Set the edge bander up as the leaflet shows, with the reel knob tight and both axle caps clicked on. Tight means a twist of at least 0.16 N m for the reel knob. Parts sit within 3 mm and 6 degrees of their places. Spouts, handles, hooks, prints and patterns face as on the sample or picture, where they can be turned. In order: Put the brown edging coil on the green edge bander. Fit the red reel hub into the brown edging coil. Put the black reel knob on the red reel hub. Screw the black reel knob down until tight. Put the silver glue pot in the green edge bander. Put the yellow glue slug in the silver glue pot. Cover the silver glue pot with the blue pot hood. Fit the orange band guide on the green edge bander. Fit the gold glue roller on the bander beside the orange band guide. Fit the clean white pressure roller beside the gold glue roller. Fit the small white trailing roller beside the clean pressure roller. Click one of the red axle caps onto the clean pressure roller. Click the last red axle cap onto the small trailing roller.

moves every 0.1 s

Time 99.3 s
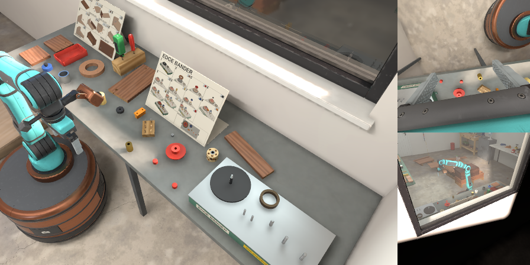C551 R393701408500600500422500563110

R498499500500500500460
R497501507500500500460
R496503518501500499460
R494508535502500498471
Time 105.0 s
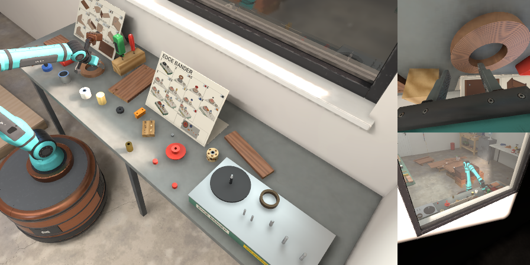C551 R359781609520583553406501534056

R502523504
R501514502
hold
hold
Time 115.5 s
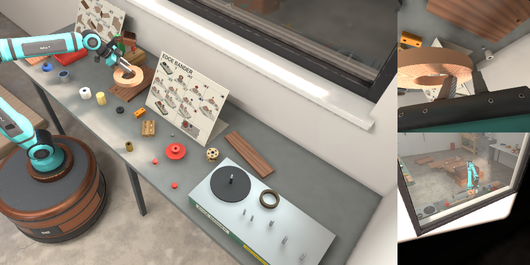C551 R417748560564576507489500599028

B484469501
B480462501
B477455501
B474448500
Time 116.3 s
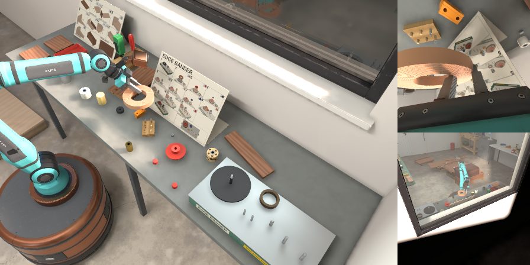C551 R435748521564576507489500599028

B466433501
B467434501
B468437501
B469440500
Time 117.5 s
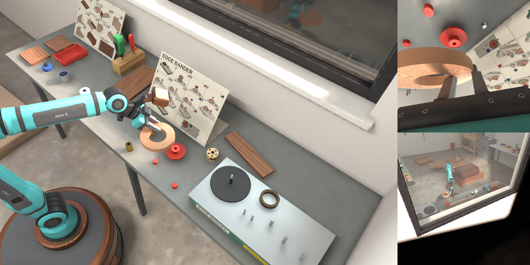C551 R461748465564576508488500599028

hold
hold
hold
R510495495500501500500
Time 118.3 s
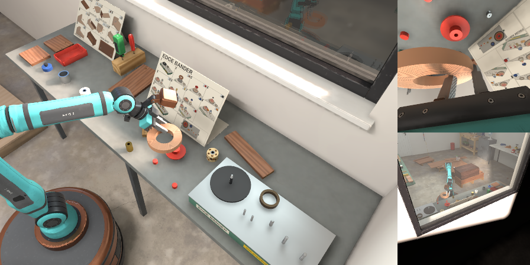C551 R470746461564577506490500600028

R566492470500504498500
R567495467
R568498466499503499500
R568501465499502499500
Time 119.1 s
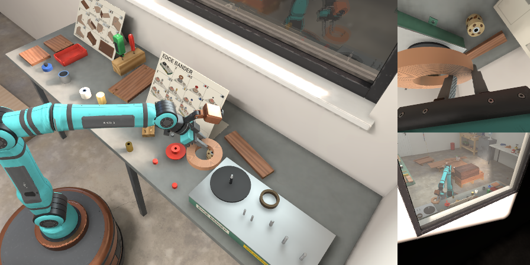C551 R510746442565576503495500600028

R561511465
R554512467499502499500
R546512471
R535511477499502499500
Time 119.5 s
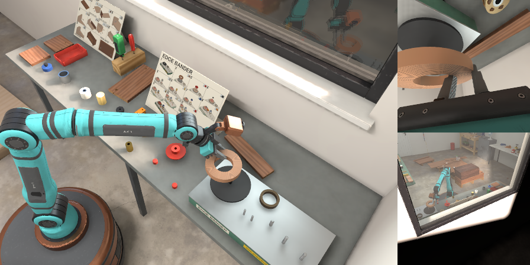C551 R530751431565576502497500600028

R526509483
R515506489
hold
hold
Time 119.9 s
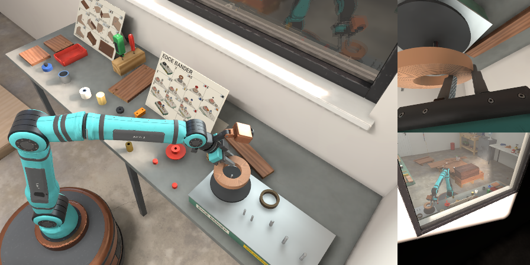C551 R537754426566575501498500600028

hold
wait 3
R497497500
hold
hold
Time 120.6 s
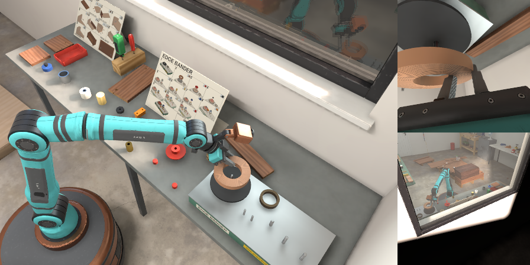C551 R537754426566575501498500600028

R498498500
R500500500
R500502499
R500503499
R499504499
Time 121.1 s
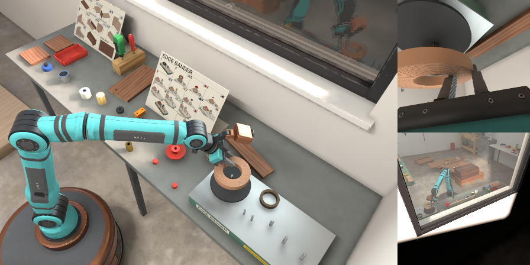C551 R538755426566575501498500600028

R499505500
R498505500
R498506500
R498506499
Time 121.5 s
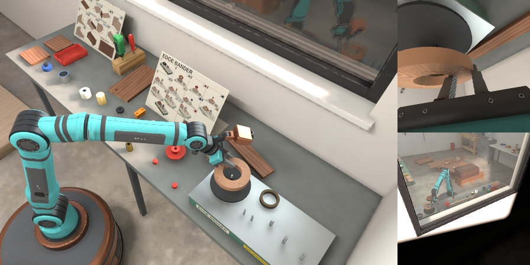C551 R538757426566575501498500600028

R498506499
R499505499
R499505500
R499505500
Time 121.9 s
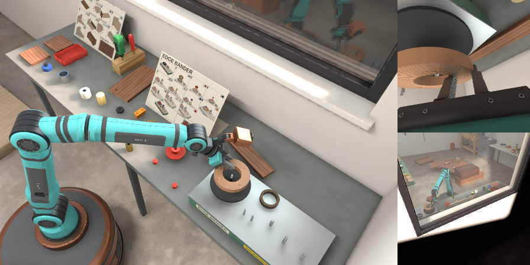C551 R538760426566575501498500600028

R498505500
R498505500
R498505500
R498506500
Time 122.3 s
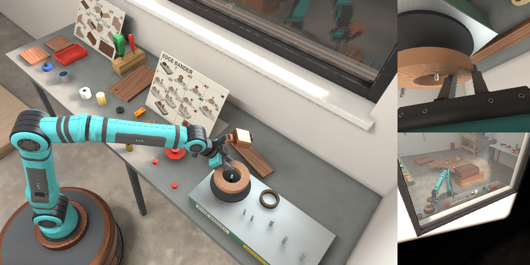C551 R538762426566575501498500600028

R499506499
R499506499
R499505499
R498505500
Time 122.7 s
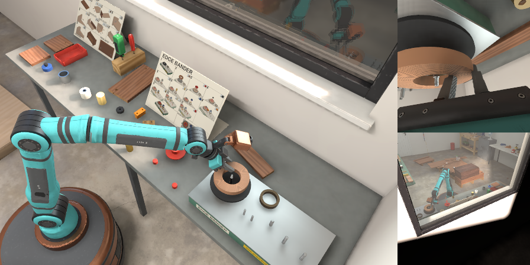C551 R538765426566575501498500600028

R498505500
R498505500
R499505500
R499506499
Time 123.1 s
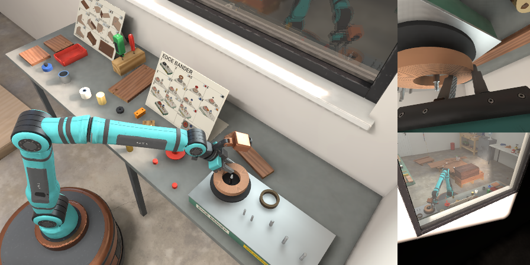C551 R538767426566575501498500600028

R499506499
R498506499
R498505500
R498505500
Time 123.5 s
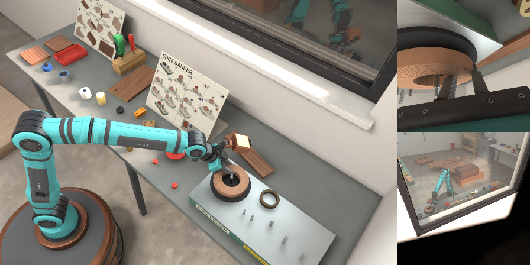C551 R538769426566575501498500600028

R499505500
R499505500
R499505500
R498504500
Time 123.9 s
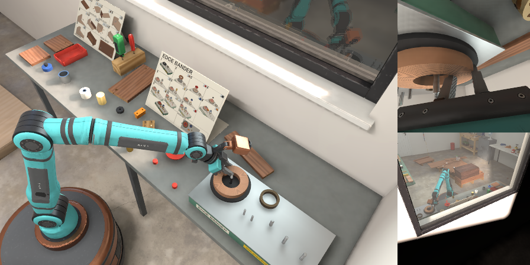C551 R538772426566575501498500600028

hold
R499498500
R499498500
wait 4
R499498499500500500513
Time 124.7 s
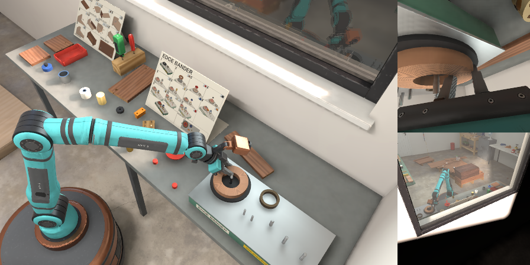C551 R538772426566575501498500600028

hold
hold
hold
hold
hold
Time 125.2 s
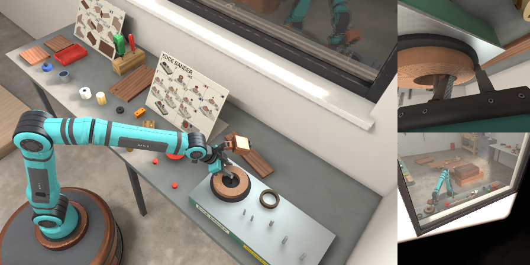C551 R538772426566575501498500600041

R498499500500500500460
hold
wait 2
R499498499
R500498499
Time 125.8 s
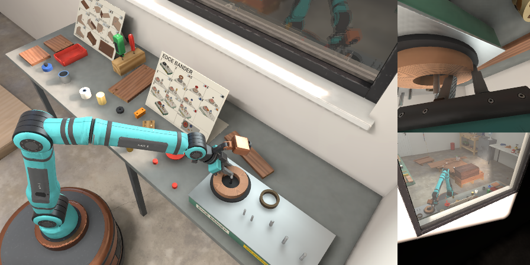C551 R538772426566575501498500600028

R500498498
hold
hold
hold
R499498500500500500513
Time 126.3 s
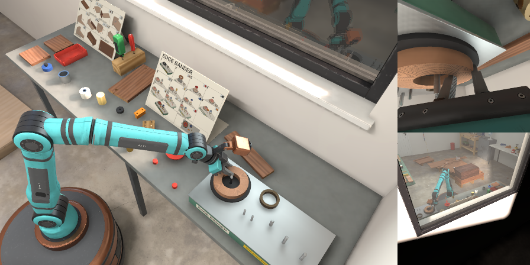C551 R538772426566575501498500600028

hold
hold
hold
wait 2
R499486499
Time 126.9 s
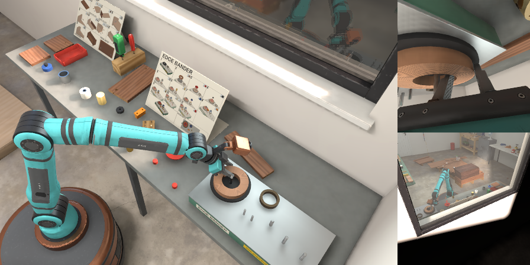C551 R538772426566575501498500600041

R496474501
R481468511500498500500
R462471523500495501500
R445479533500492502500
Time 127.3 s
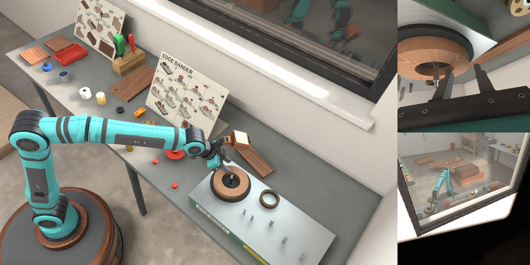C551 R534765428565576502497500600041

R435486538500491502500
R431495538500490503500
R429502537500489503523
R428507536500489503500
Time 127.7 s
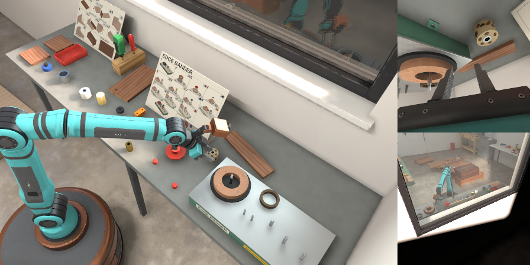C551 R517762439564577508488500599043

R428510535500488502500
R429512535500488502500
R430514534500488502500
R436514531500489501500
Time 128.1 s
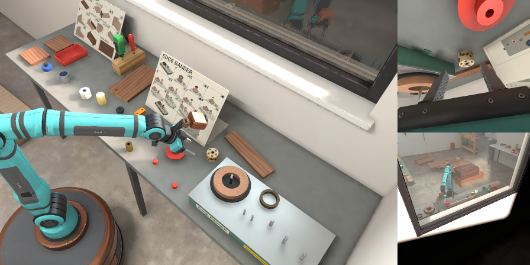C551 R493766451560578516474500597064

R444513527500491501500
R456511521500493501500
R468509516500494501500
R480506510
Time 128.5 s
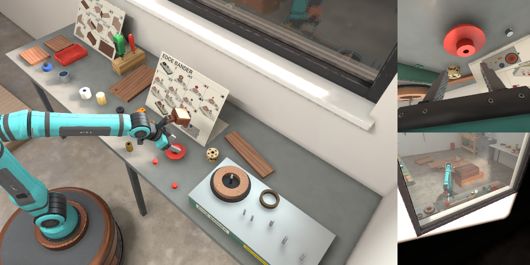C551 R478770459558579521466501594064

hold
hold
hold
hold
R501507500
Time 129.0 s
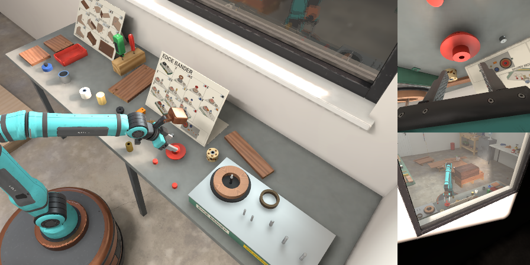C551 R475771460557579522464500593064

R503516501
R506524502
R507527502
R507525502501500500500
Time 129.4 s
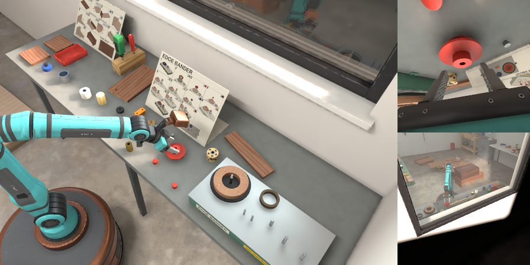C551 R477777461557579522464500593064

R505520502
R503512501
hold
hold
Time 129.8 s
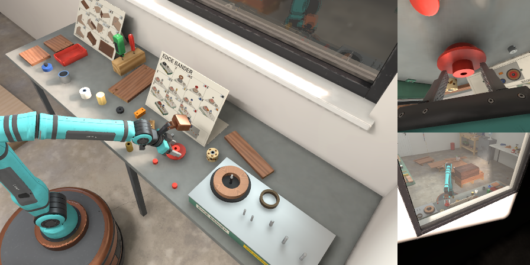C551 R479782461557579522464499593064

R499499500500500500460
R499499500500500500460
R499499500500500500460
R499499500500500500490
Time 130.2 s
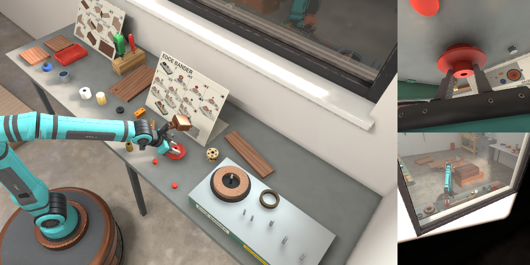C551 R479782461557579522464500593036

R499499500500500500490
R499499500500500500490
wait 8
R502489497
R506478493500502500500
R519467482500504500500
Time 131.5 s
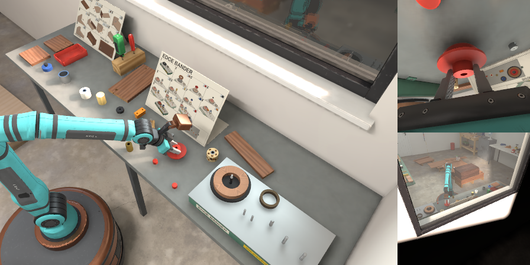C551 R480779460557579522465499594036

R531461471500507500500
R542459462499509500500
R547458457499510500500
R549458456499510500500
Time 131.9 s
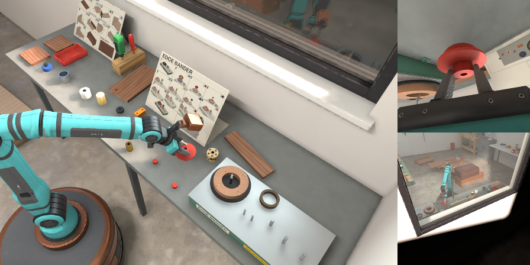C551 R492767449558580517473500596036

R550457456500510500500
R551458457500510499500
R552458457500510499500
R553460458500509499500
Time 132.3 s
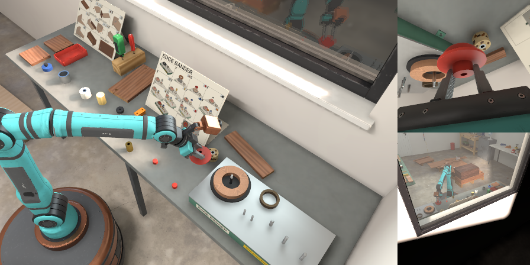C551 R506756437559580511482499598036

R554462457500509499500
R555468457499509499500
R555474458499508498500
R551485460499507498500
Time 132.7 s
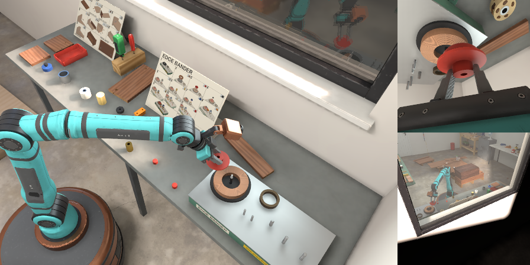C551 R526745422561579505492500600036

R545494465500506498500
R534503472500505499500
R524508480
R513507488
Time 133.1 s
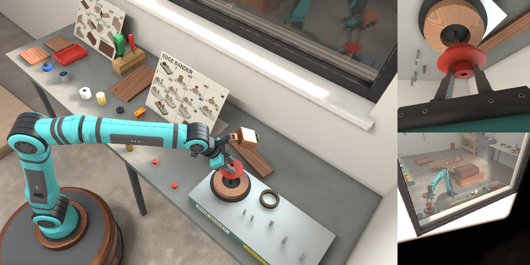C551 R536746414561579502497500600036

hold
hold
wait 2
R498500500
R498502500
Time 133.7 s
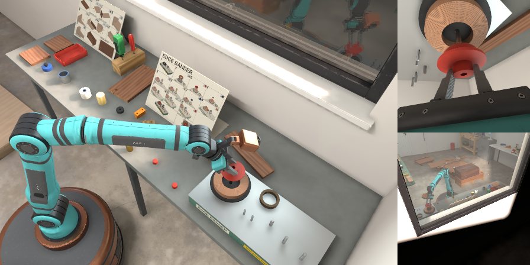C551 R538747413561579502498500600036

R498504500
R498505500
R498506500
R498506500
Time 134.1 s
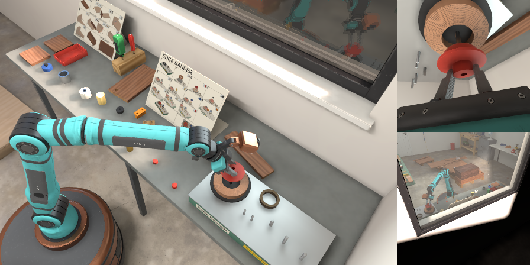C551 R538749413561579502498500600036

R499506500
R499505500
R499506500
R498506500
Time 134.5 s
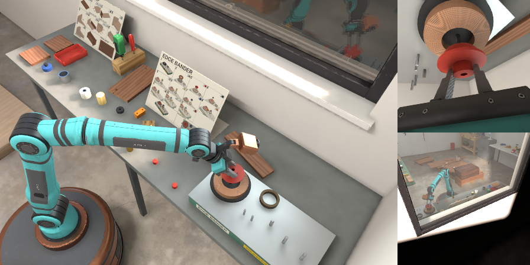C551 R538752413561579502498500600036

R498506500
R498506500
R499506500
R499506500
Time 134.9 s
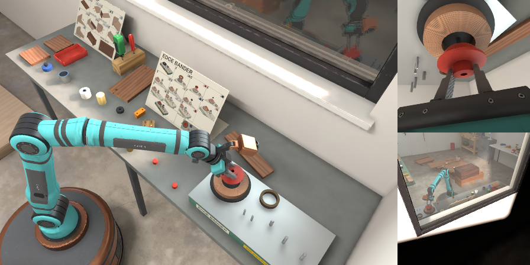C551 R538754413561579502498500600036

R499506500
R498505500
R498505499
R498506499
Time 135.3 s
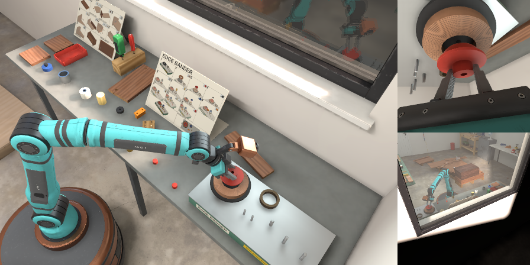C551 R538756413561579502498500600036

R499506500
R499507500
R499506500
R498506500
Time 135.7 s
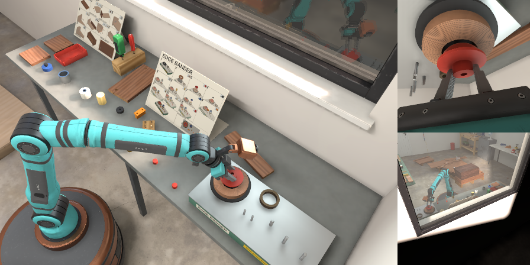C551 R538759413561579502498500600036

R498505500
R499506500
R499506500
R499506500
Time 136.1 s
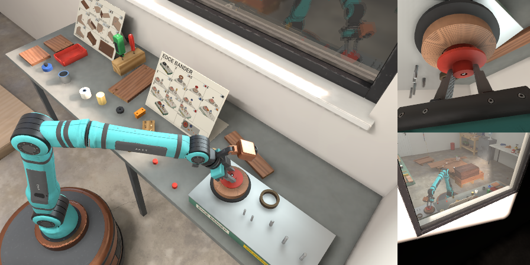C551 R538762413562579502498500600036

R499506500
R498506500
R498506500
R498506500
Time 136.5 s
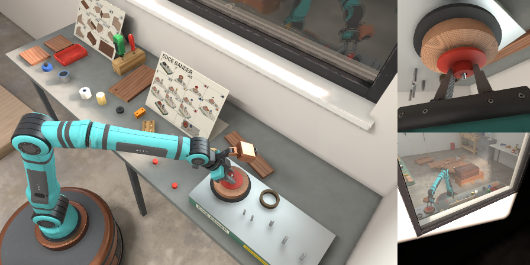C551 R538764413561579502498500600036

R499505500
R499505500
hold
R499498500
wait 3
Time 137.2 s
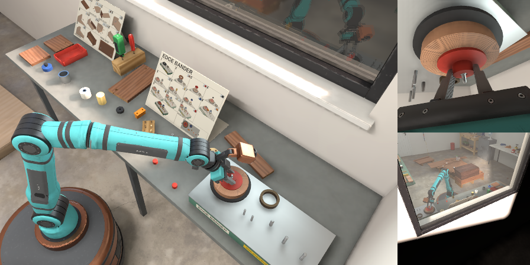C551 R538765413562579502498500600036

hold
hold
R499498500500500500517
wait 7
R498498499
hold
